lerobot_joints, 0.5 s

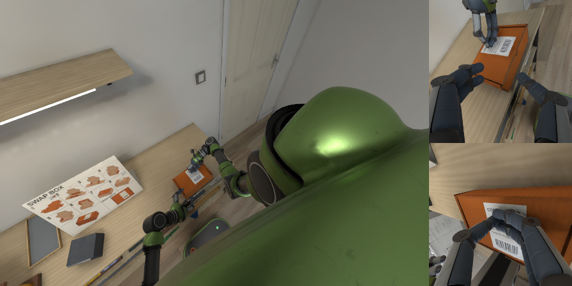R joints 19 10 64 67 -101 69, 486 -179 883, 2 53 -85, -1 -85 -53, 0, tips 0 -8 145, 12 -4 143, -12 -3 143. L joints -30 -21 108 43 -75 15, 351 -60 950, 54 -62 -57, -84 -33 -43, 54, tips 0 36 145, 12 -35 146, -12 -35 146. Torso joints 783. Base. Camera 85 -46 1778, 44 -36 -82, -64 -77 0
{"right_j1.pos": 18.8, "right_j2.pos": 10.3, "right_j3.pos": 64.0, "right_j4.pos": 67.5, "right_j5.pos": -101.0, "right_j6.pos": 68.8, "right_grip.pos": 0, "right_thumb_x.pos": 0.0, "right_thumb_y.pos": -8.4, "right_thumb_z.pos": 145.0, "right_index_x.pos": 11.5, "right_index_y.pos": -3.9, "right_index_z.pos": 143.0, "right_middle_x.pos": -11.5, "right_middle_y.pos": -3.5, "right_middle_z.pos": 143.2, "left_j1.pos": -29.6, "left_j2.pos": -20.9, "left_j3.pos": 108.3, "left_j4.pos": 43.1, "left_j5.pos": -74.8, "left_j6.pos": 15.3, "left_grip.pos": 43, "left_thumb_x.pos": 0.0, "left_thumb_y.pos": 36.3, "left_thumb_z.pos": 145.3, "left_index_x.pos": 11.5, "left_index_y.pos": -35.2, "left_index_z.pos": 146.4, "left_middle_x.pos": -11.5, "left_middle_y.pos": -35.2, "left_middle_z.pos": 146.5, "t1.pos": 783.3, "forward.pos": 0.0, "left.pos": 0.0, "turn_left.pos": 0.0}

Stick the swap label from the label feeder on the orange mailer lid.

{"right_j1.pos": 22.1, "right_j2.pos": 11.4, "right_j3.pos": 62.5, "right_j4.pos": 66.1, "right_j5.pos": -103.9, "right_j6.pos": 67.5, "right_grip.pos": 0, "right_thumb_x.pos": 0.0, "right_thumb_y.pos": -2.2, "right_thumb_z.pos": 142.8, "right_index_x.pos": 11.5, "right_index_y.pos": 0.0, "right_index_z.pos": 145.0, "right_middle_x.pos": -11.5, "right_middle_y.pos": -0.5, "right_middle_z.pos": 144.9, "left_j1.pos": -29.7, "left_j2.pos": -20.9, "left_j3.pos": 108.3, "left_j4.pos": 43.0, "left_j5.pos": -74.8, "left_j6.pos": 15.5, "left_grip.pos": 43, "left_thumb_x.pos": 0.0, "left_thumb_y.pos": 36.3, "left_thumb_z.pos": 145.2, "left_index_x.pos": 11.5, "left_index_y.pos": -35.5, "left_index_z.pos": 146.5, "left_middle_x.pos": -11.5, "left_middle_y.pos": -35.5, "left_middle_z.pos": 146.5, "t1.pos": 782.8, "forward.pos": 0.0, "left.pos": 0.0, "turn_left.pos": 0.0}
